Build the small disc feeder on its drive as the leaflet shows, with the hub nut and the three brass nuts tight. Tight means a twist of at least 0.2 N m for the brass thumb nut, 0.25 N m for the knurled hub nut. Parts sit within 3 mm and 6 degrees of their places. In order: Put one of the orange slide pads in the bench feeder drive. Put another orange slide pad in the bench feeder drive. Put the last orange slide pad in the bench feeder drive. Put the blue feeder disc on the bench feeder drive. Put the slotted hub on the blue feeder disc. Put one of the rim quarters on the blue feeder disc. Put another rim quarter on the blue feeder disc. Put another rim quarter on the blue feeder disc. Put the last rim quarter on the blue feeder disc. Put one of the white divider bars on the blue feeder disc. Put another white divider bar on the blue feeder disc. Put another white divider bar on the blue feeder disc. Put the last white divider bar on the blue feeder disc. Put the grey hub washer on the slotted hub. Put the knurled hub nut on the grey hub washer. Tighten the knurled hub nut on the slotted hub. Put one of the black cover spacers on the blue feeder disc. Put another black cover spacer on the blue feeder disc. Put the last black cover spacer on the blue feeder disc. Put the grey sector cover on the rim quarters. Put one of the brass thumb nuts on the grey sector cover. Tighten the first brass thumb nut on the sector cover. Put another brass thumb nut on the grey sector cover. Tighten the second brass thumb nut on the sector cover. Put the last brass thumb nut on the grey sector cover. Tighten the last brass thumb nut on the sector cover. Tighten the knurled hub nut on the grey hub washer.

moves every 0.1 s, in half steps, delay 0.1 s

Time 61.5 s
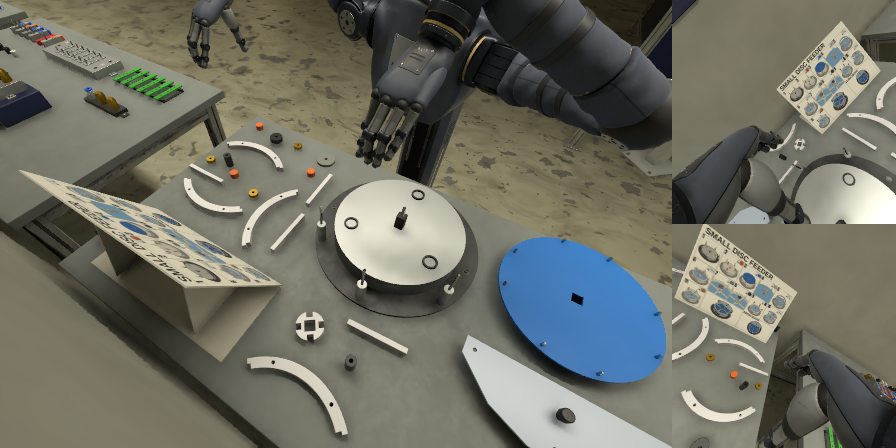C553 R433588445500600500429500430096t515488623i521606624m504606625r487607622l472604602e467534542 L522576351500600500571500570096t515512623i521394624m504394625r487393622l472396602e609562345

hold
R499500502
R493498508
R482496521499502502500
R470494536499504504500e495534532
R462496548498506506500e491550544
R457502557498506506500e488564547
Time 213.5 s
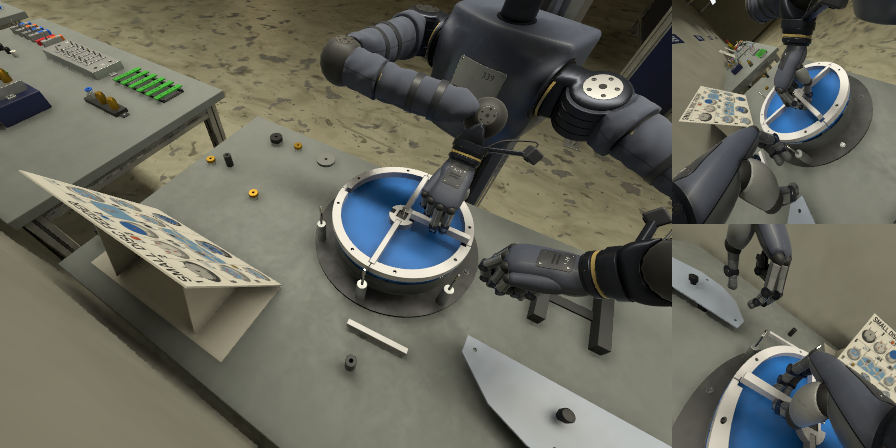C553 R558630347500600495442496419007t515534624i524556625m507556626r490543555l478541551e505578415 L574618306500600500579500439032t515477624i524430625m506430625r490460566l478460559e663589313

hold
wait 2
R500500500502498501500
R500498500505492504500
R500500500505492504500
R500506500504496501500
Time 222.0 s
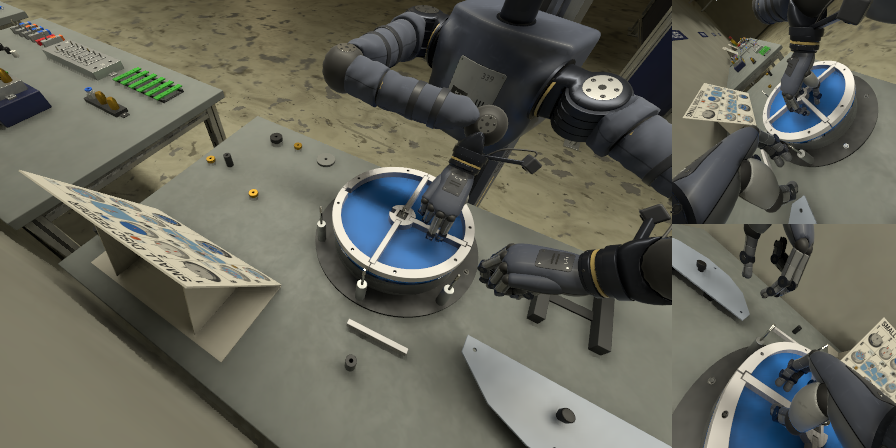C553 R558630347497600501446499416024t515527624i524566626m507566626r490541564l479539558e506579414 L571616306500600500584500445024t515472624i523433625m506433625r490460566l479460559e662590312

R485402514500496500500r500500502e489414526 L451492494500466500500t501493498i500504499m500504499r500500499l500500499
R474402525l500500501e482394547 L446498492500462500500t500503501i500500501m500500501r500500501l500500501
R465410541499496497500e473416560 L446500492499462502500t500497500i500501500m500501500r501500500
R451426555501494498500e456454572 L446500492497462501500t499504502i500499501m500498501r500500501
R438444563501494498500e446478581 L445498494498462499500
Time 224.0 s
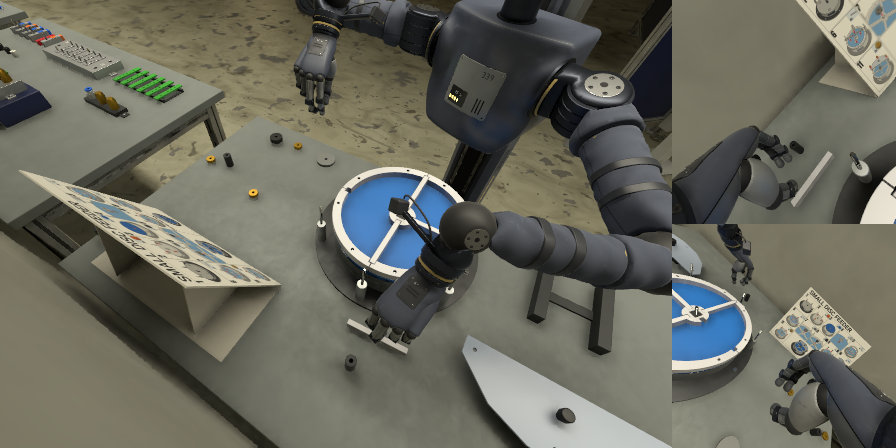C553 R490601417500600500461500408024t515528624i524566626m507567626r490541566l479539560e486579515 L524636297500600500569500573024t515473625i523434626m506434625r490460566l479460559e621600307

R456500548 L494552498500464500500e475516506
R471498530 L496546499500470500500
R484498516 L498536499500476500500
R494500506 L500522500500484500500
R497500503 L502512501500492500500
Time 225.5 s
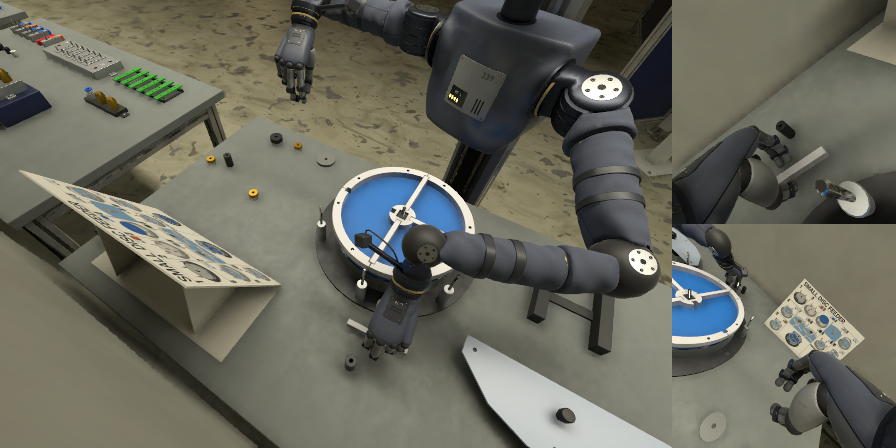C553 R482601425500600500462500407024t515528624i524566626m507567626r490541566l479539560e491581523 L523656297500600500546500589022t515471625i523435626m506435625r490460566l479460559e615608309

Li500506500m500505500
Lt500495500i500506500m500505500
Lt500495500i500506500m500505500
Lt500495500i500506500m500505500
Lt500497499i500503499m500501499
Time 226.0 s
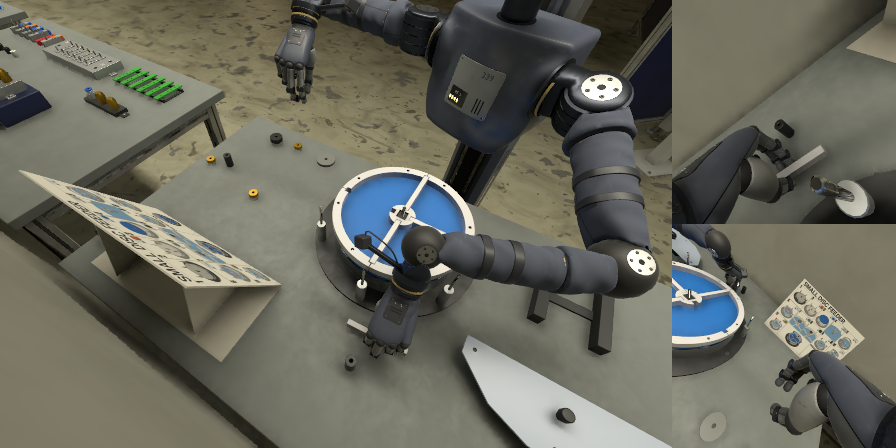C553 R482601425500600500462500407024t515528624i524566626m507567626r490541566l479539560e491581523 L523656297500600499546500589009t515466625i524443627m506442626r490460566l479460559e615609309

Lt501489496i499506497m500504497r500500499l500500499
Lt502481493i498509496m499507496r500500497l500500497
Lt503477491i498511496m499510496
L500500500m499510496r500500497l501499497
Lr500500497
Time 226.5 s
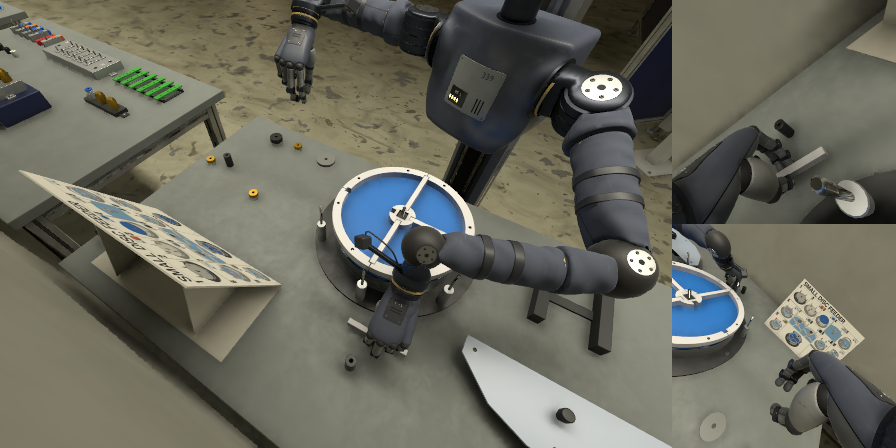C553 R482601425500600500462500407024t515528624i524566626m507567626r490541566l479539560e491581523 L523657297500600500546500589007t515464624i524443626m506442625r490460563l479460556e615609309

Lm500510495r500500497l501499498
Lr500500497l500500498
hold
L500500500r500499497l500500498
hold
hold
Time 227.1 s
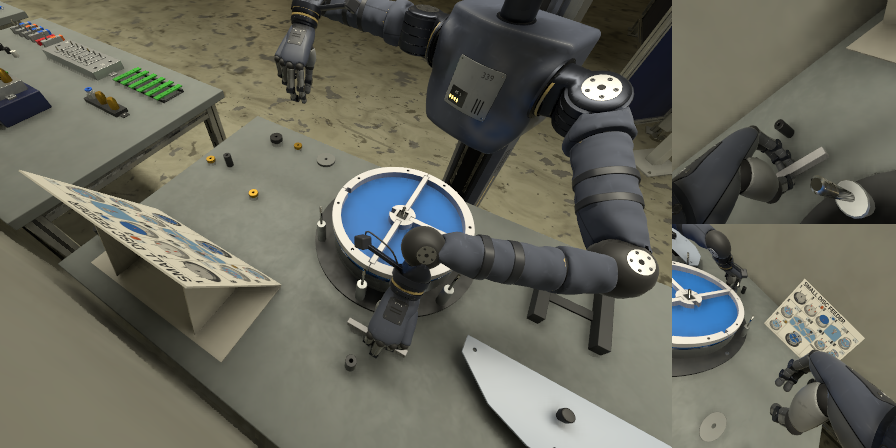C553 R482601425500600500462500407024t515528624i524566626m507567626r490541566l479539560e491581523 L523657297500600500546500589006t515464624i525443626m507442625r490459558l479459552e615609309

L500472500i497511495r500499499l500499499
L499440502
L500412506e497460490
L502400513500502500500r499499499e493454491
L502396524e489460494
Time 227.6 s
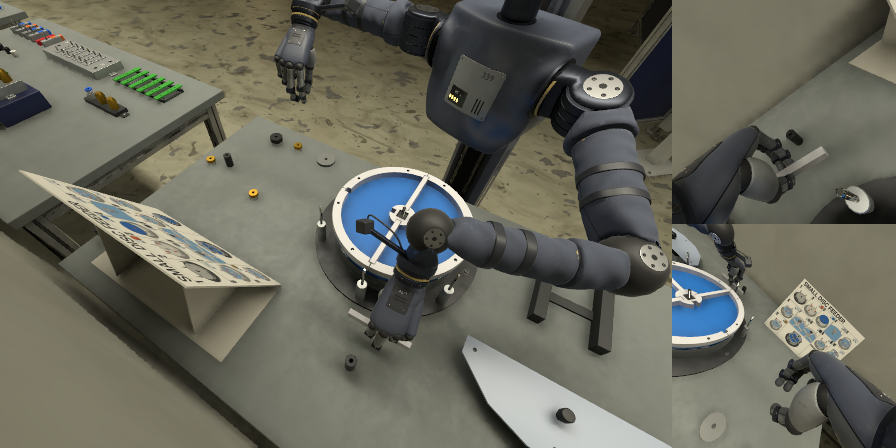C553 R482601425500600500462500407024t515528624i524566626m507567626r490541566l479539560e491581523 L523640298500600499546501589006t515464624i524443625m507442625r490458557l478458551e614602308

L501402539e480460497
L499414557
L498426571
L500446587
L500464597501502498500e459472509
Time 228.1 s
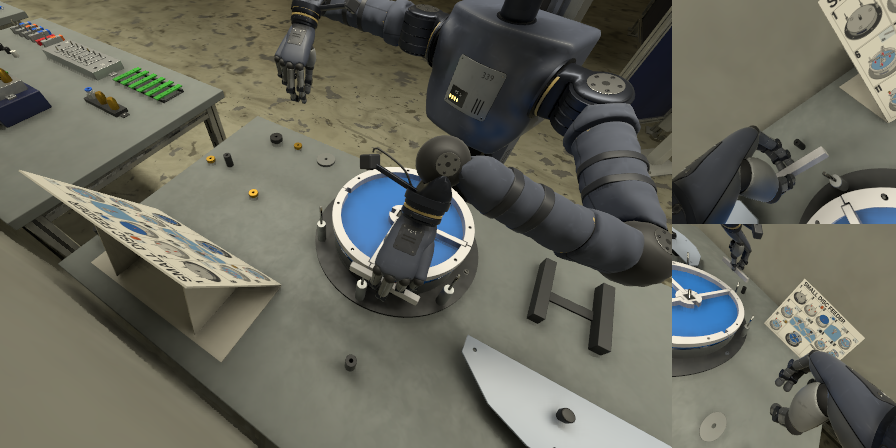C553 R482601425500600500462500407024t515528624i524566626m507567626r490541566l479539560e491581523 L523619315500600499547501588006t515464624i524443625m507442625r490458556l478458551e607593308

L500480604e461454508
Re502494501 L501492606e457442513
L501498606e454440518
L499498606502502501500e448432527
L501504606t504478491r500499499l500500499e446428534
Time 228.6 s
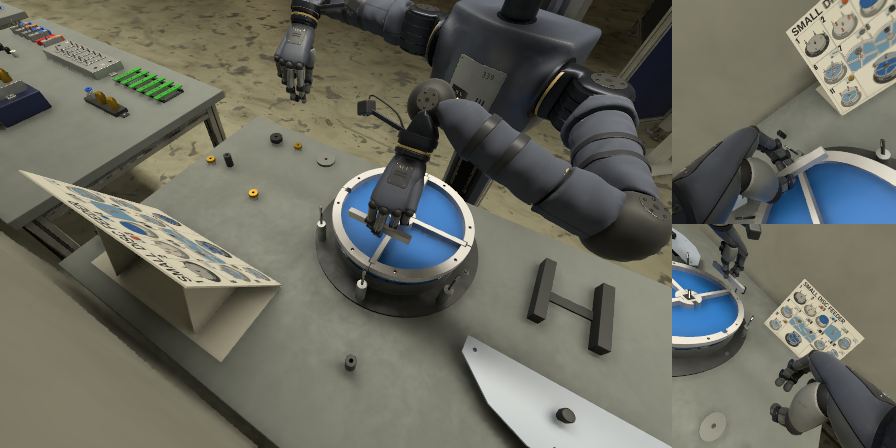C553 R482601425500600500462500407024t515528624i524566626m507567626r490541566l479539560e491580523 L522616343500600499548501588006t515464624i524443625m507442625r490458556l478458551e595578312

L499508606e444428540
L501522602e441434549
L500536591e440444556
L501546564e455464544
L500548536e470492526
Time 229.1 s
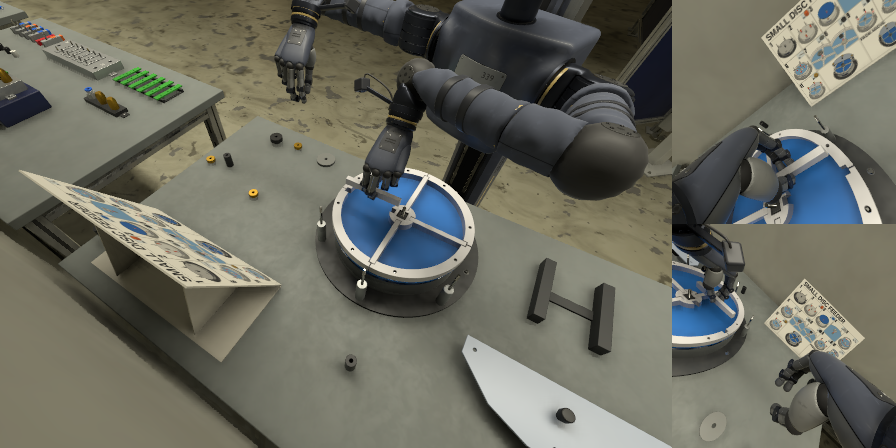C553 R482601425500600500462500407024t515528624i524566626m507567626r490541566l479539560e491580523 L522625369500600499548501588006t515464624i524443625m507442625r490457556l478458550e580563325

L501538515
L501524503
L500510500
L500502500
L500500500
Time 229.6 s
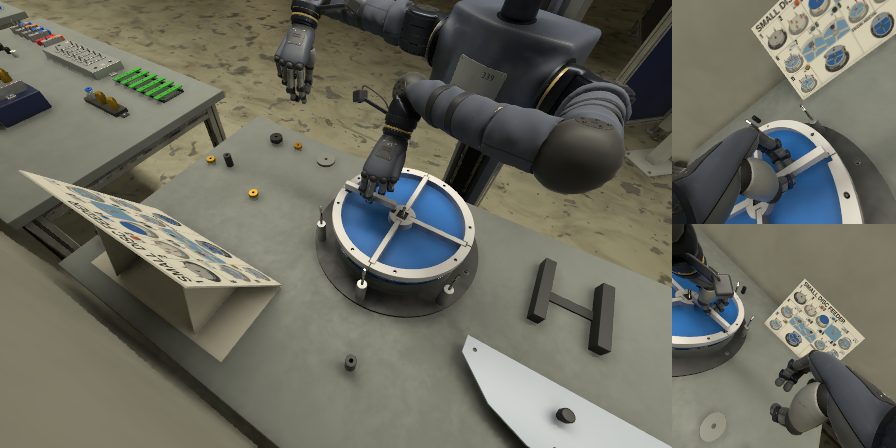C553 R482601425500600500462500407024t515528624i524566626m507567626r490541566l479539560e491580523 L522629370500600500548500588006t515464624i524443625m507442625r490457556l478458550e577565326

hold
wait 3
L500502500498502495500
L500504500494506487500
L497506501494506485500
L499508502496504492500
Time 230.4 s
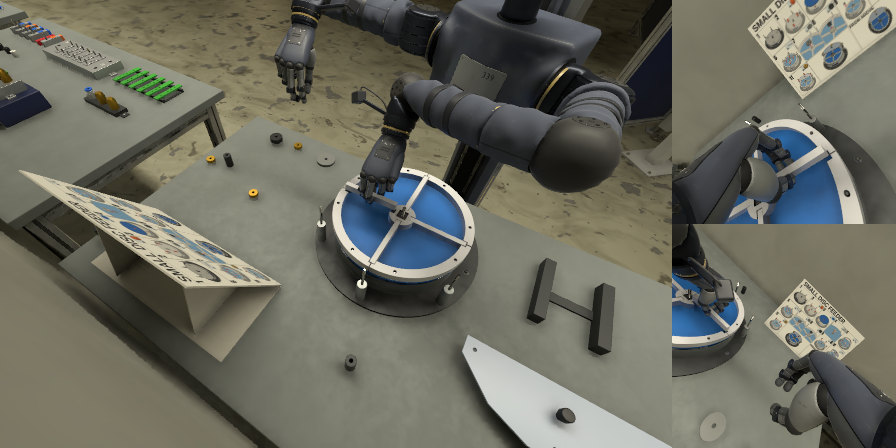C553 R482601425500600500462500407024t515528624i524566626m507567626r490541566l479539560e491580523 L522630370506600497550499586006t515464624i524443625m507442625r490457556l478458550e575565327

L499510502
L497506501
L497504501
L500504500503500503500
L503506499504500506500
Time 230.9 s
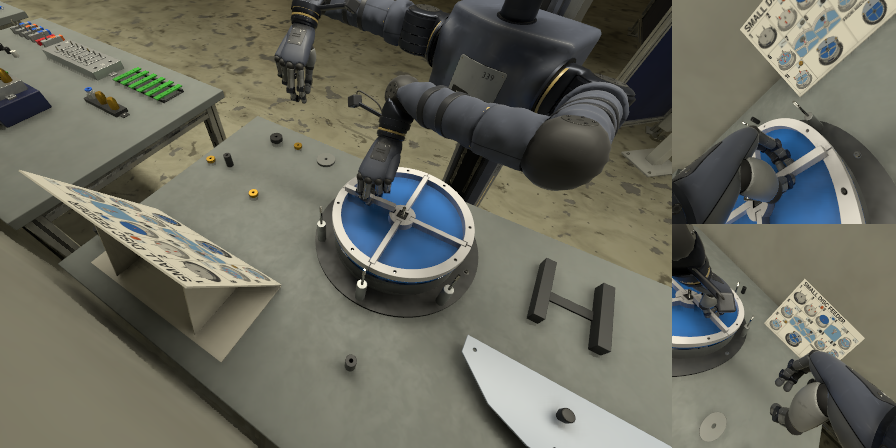C553 R482601425500600500462500407024t515528624i524566626m507567626r490541566l479539560e491580523 L522632370507600497551499586006t515464624i524443625m507442625r490457556l478458550e575566327

L503508499504500506500
L503510499502500505500
L503512499
L501512498
L500510500
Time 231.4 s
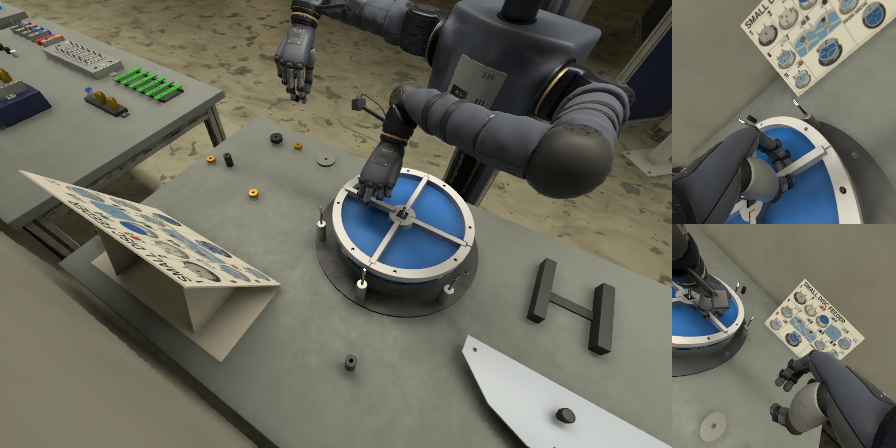C553 R482601425500600500462500407024t515528624i524566626m507567626r490541566l479539560e491580523 L522635370503600499551499586006t515464624i524443625m507442625r490457556l478458550e576568326

L500508500
hold
hold
Lt503483494i498509497m499509496
Lt501493498i499504499m499503499
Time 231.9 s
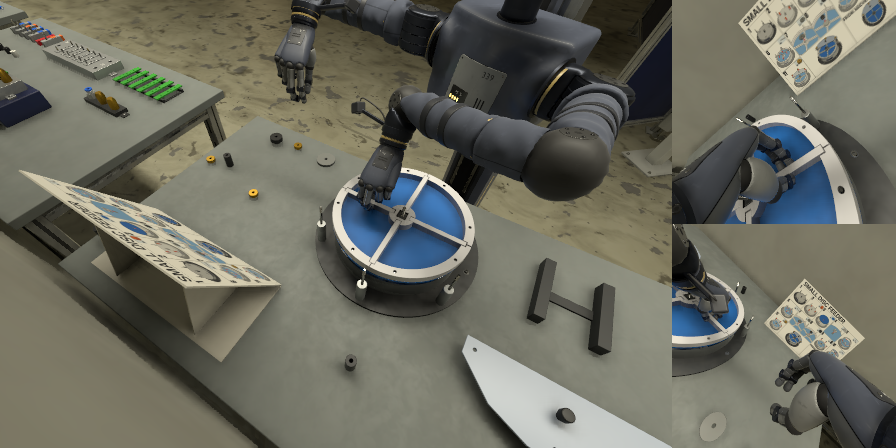C553 R482601425500600500462500407024t515528624i524566626m507567626r490541566l479539560e491580523 L522636370503600499551499586007t515464624i524443625m507442625r490457556l478458550e576569326

Lt500501500i500499500m500499500
Lt500502500i500498500m500498500
Lt500503500i500497500m501497500
Lt500503500i500496500m500496500
Lt500506500i500494500m500494500r500501502l500501501
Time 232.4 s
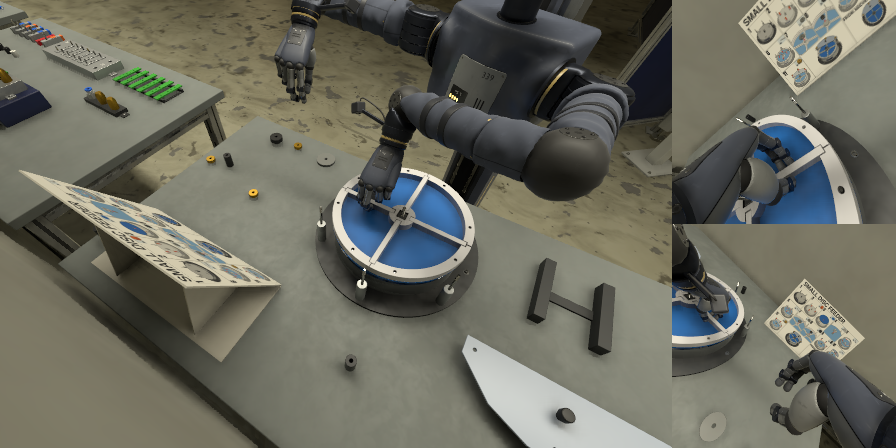C553 R482601425500600500462500407024t515528624i524566626m507567626r490541566l479539560e491580523 L522636370503600499551499586014t515468625i524439626m507438625r490457556l478458550e576569326

Lr500502506l501502505
Lt500503500r500502504l501501504
R506498502500498500500 L500494500m499499500r500503504l501501506
R521490512500490500500 L500470500r500502504
R535488521500480500500 L503442499l500501504e516462497
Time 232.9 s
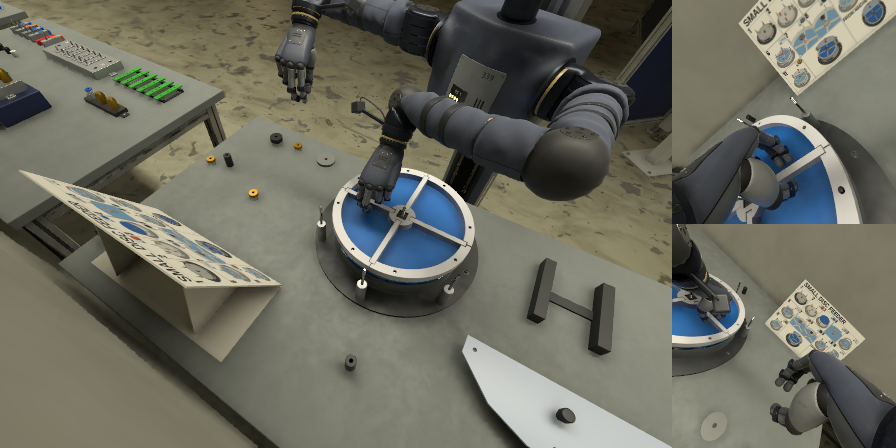C553 R484600426500600500465500406024t515528624i524566626m507567626r490541566l479539560e492580524 L522634370503600499551499586024t515473625i524434626m506434625r490461562l479461557e576567326

R546512527500470500500 L509416493l500500502
R546542525500464500500t500495500i499505499m500505499 L513404486r500499502e539442492
R534568518500462500500t500487500i499514499m500513499 L522406474e556428490
R519582511500462500500t500479500i500521500m500520500 L531414460502500501500e569438484
R513586506500462500500t500483500i500517500m500517500 L542428445e583464469
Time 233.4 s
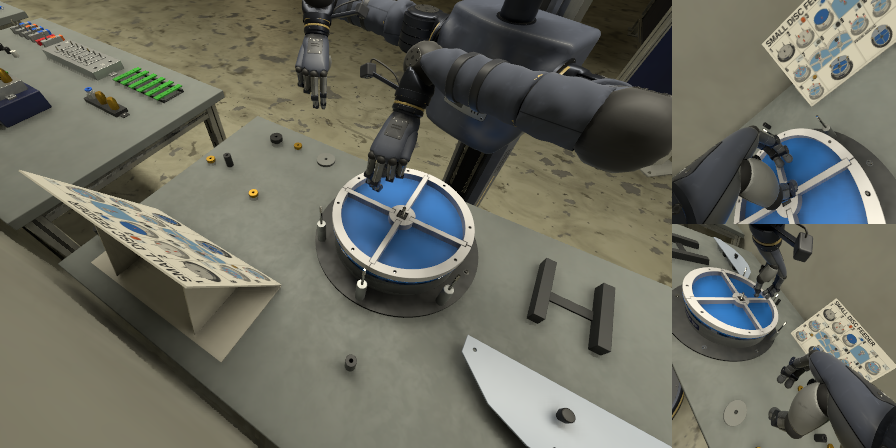C553 R493612432500600500497500400050t515515624i524580625m507580625r490541566l479539560e498583533 L527610364503600499551499586024t515473625i524434626m506434625r490460565l478461560e589551323

R509588503500462500500 L553444434e590486459
R504588501500462500500 L560464426499500502500e597502458
R504588501500462500500 L561480422
R504588501500462500500 L564492421
R502584501500464500500 L564496419500500500500
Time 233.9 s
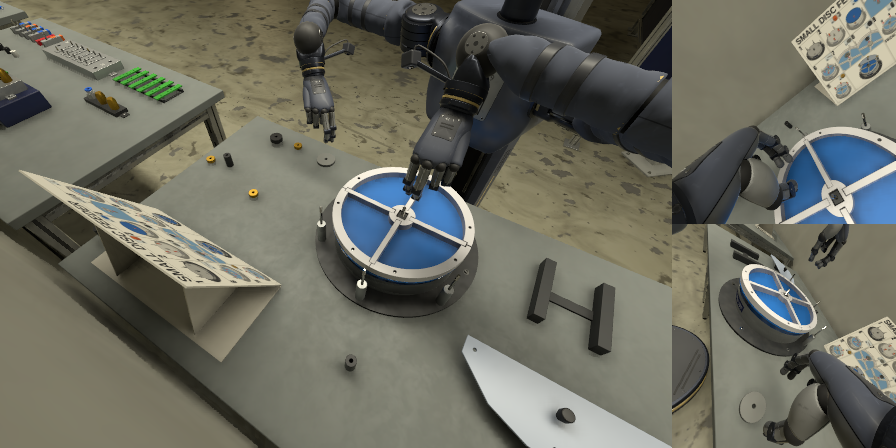C553 R495636432500600500532500405069t515505624i524589625m507589625r490541566l479539560e498587532 L543601345501600500551500586024t515473625i524434626m506434625r490460565l478461560e616553312

R500570500500470500500 L564500419
R500552500500478500500 L564500419500500500500e610538488
R500532500500486500500 L564500421
R501518503500492500500 L566500421
R499508502500496500500 L566500419500500500500
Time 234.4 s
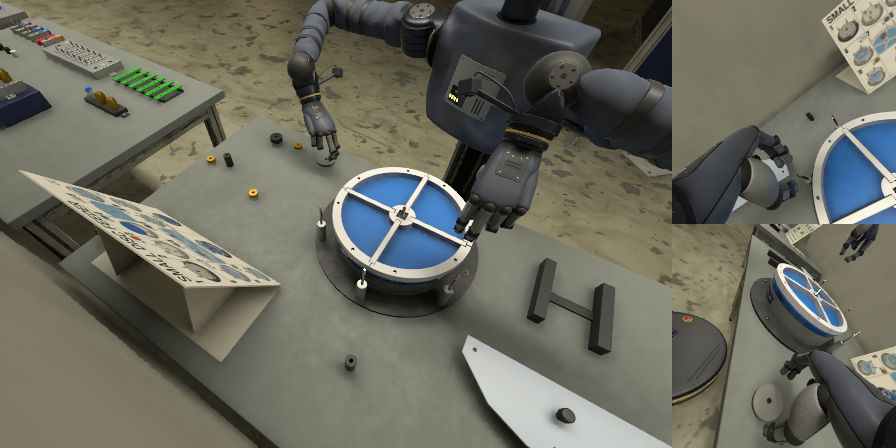C553 R495650433500600500549500413069t515505624i524589625m507589625r490541566l479539560e495590529 L562601321501600500552499586024t515473625i524434626m506434625r490460566l478461560e646565310

R500502500 L561500422
L550500437
L537500454
L523500470499500502500
L515500482
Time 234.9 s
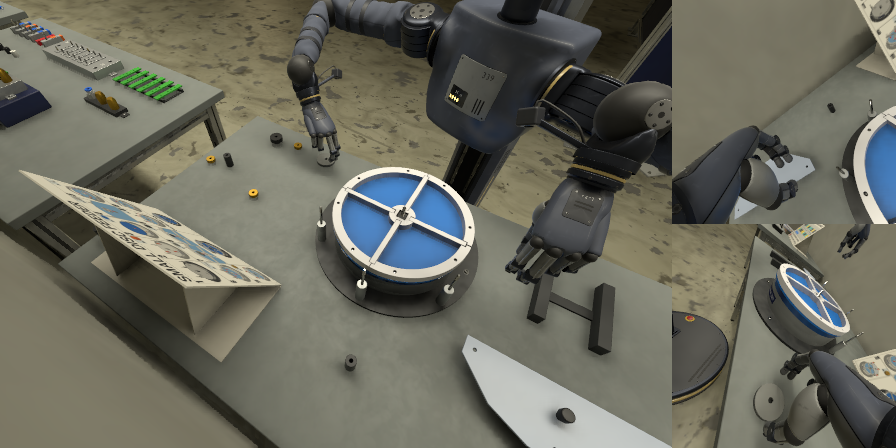C553 R495650433500600500550500413069t515505624i524589625m507589625r490541566l479539560e495591529 L573601307500600500552500585024t515473625i524434626m506434625r490460566l478461560e662575313

L507500492
hold
hold
R500502500 L500498500
R500512500
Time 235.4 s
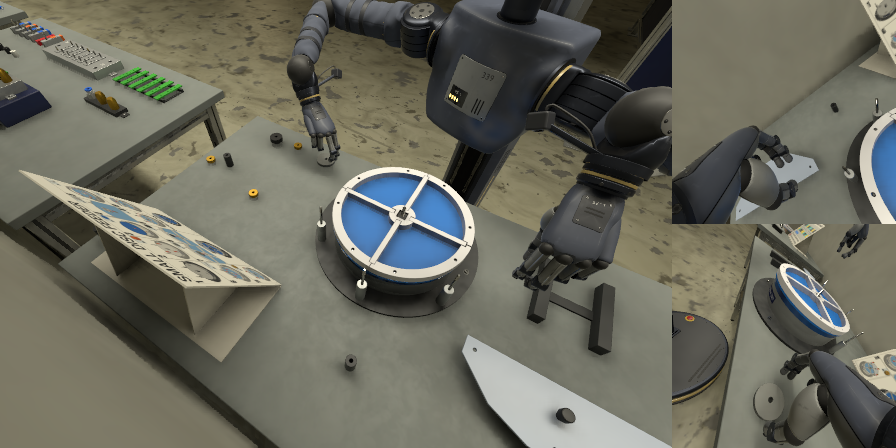C553 R495650432500600500550500413069t515505624i524589625m507589625r490541566l479539560e495591529 L574601306500600500552500585024t515473625i524434626m506434625r490460566l478461560e663576314

R501526498 L500500500
R501532498
R500532500
R499526502499500502500
R500520500t500506500i500495500m500496500
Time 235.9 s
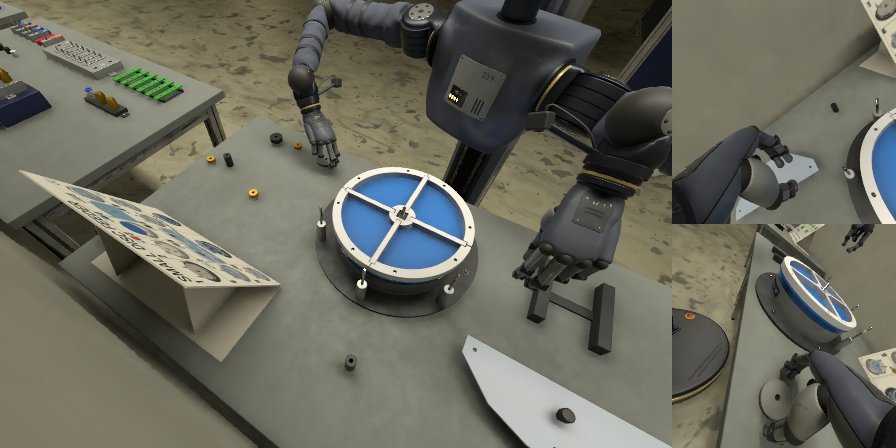C553 R495658432500600500550500413069t515505624i524588625m507589625r490541566l479539560e495592528 L574601306500600500552500586024t515473625i524434626m506434625r490460566l478461560e663576314

Rt500514500i500487500m500488500
R499504502i500487500m499488500
Rt500506500i500490500m499488500
R499506502i500499500m500501500
Rt500509500i499498500m500501500r500500498l500500498
Rt500514498i499496499m500499499r500500497l501500497
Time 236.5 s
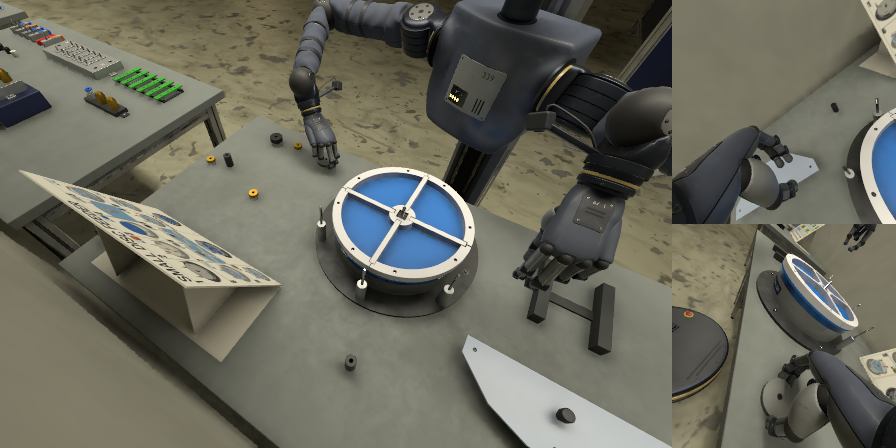C553 R495658432499600499550500413053t515512624i524579625m506580625r490541565l479539560e495593528 L574601306500600500552500586024t515473625i524434626m506434625r490460566l478461560e663576314

Rm500497499
Rt501514498i499492499m500494499r500500497l501501497
Rr500500497
hold
Rr500500497l500500498
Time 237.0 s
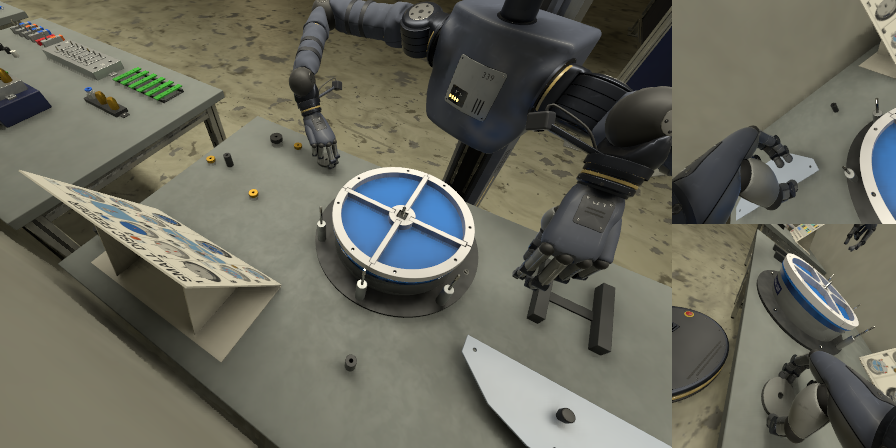C553 R495658432499600500550500413051t515514624i524580625m506580625r490541560l479540555e495593528 L574601307500600500552500586024t515473625i524434626m506434625r490460566l478461560e663576314

hold
R499500502
R499478502500498500500r499501498l500501498
R500448500500494500500
R504418495500486500500
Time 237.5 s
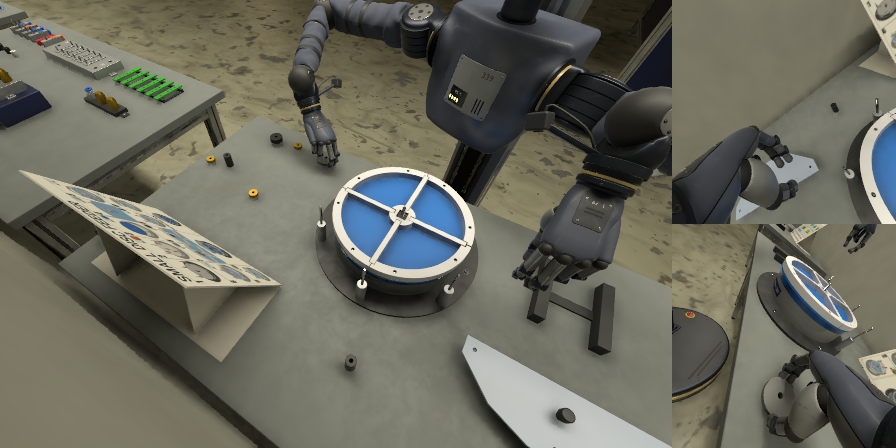C553 R495653432500600500551500414051t515514624i524580625m506580625r490541557l479541552e495592528 L574601306500600500552500586024t515473625i524434626m506434625r490460566l478461560e663576314

R508404488500476500500r500501499l500501499
R515402476500472500500e473482467
R519406464501472498500
R528418450501472498500
R536432438500472500500
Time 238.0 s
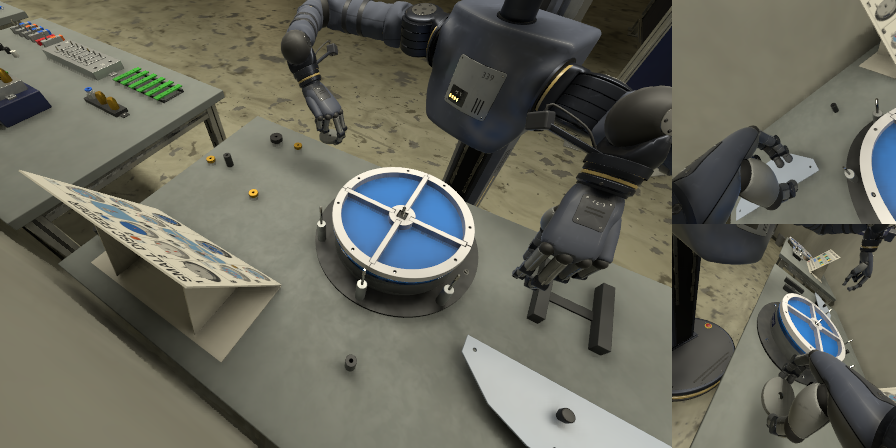C553 R499628425500600499571500429051t515514624i524580625m506580625r490542556l478542551e488588518 L574601307500600500552500586024t515473625i524434626m506434625r490460566l478461560e663576314

R545452427500472500500
R550468418500472500500e457490392
R551484414500472500500e464488384
R552494412500472500500
R552498412500472500500
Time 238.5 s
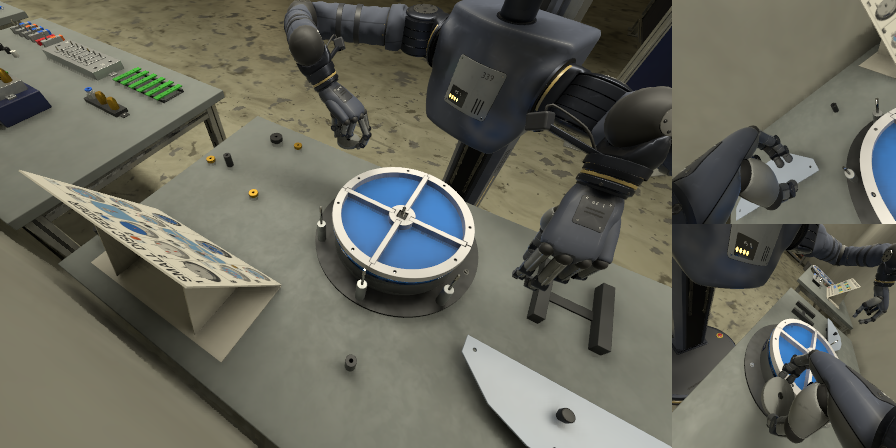C553 R513620403500600500587500450051t515514624i524580625m506580625r490542556l478542551e477586488 L574601306500600500552500586024t515473625i524434626m506434625r490460566l478461560e663576314

R552498412498472499500
R553500415498472499500e501496382
R553500415498472499500
R552500412497472501500
R552500412497472501500
